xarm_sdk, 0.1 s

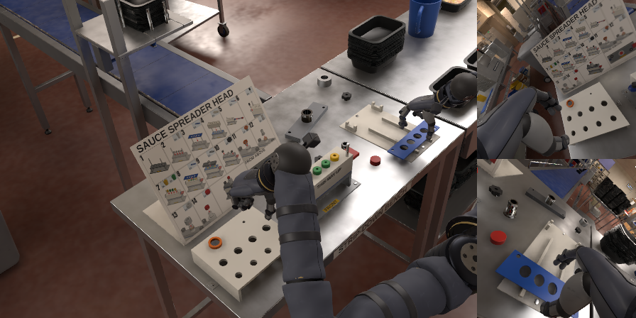R 424 -308 56, 2 0 -100, 100 -7 2, 70, tips 15 4 125, 24 89 126, 6 89 126, -10 41 66, -21 39 60. L 460 363 249, 0 0 -100, -100 -9 0, 44, tips 15 -17 125, 24 -76 126, 7 -76 125, -10 -40 66, -22 -39 60. Base. Camera -92 907 1070, 56 -51 -66, -73 -68 -9
right.set_servo_cartesian([424.4, -307.5, 55.6, 178.9, -0.2, 86.2])
right.set_gripper_position(622)
right.move_thumb(14.8, 3.8, 124.6)
right.move_index(23.7, 89.2, 126.0)
right.move_middle(6.0, 89.1, 125.6)
right.move_ring(-9.9, 40.7, 65.7)
right.move_little(-21.3, 39.3, 59.6)
left.set_servo_cartesian([460.3, 363.5, 249.1, 179.9, 0.1, -84.9])
left.set_gripper_position(394)
left.move_thumb(14.8, -16.9, 124.5)
left.move_index(24.2, -76.4, 125.9)
left.move_middle(6.5, -76.3, 125.5)
left.move_ring(-10.1, -40.3, 65.9)
left.move_little(-21.6, -38.5, 59.9)
base.move(0.0, 0.0, 0.0)

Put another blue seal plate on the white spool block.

right.set_servo_cartesian([424.6, -307.5, 53.4, 178.9, -0.2, 86.2])
right.set_gripper_position(627)
right.move_thumb(15.1, 3.4, 124.5)
right.move_index(23.8, 89.3, 126.0)
right.move_middle(6.0, 89.3, 125.6)
right.move_ring(-9.9, 40.8, 65.9)
right.move_little(-21.1, 39.3, 59.7)
left.set_servo_cartesian([460.7, 363.1, 249.1, 179.8, 0.1, -85.0])
left.set_gripper_position(395)
left.move_middle(6.5, -76.8, 125.4)
left.move_ring(-10.3, -41.1, 65.2)
left.move_little(-21.4, -38.6, 59.9)
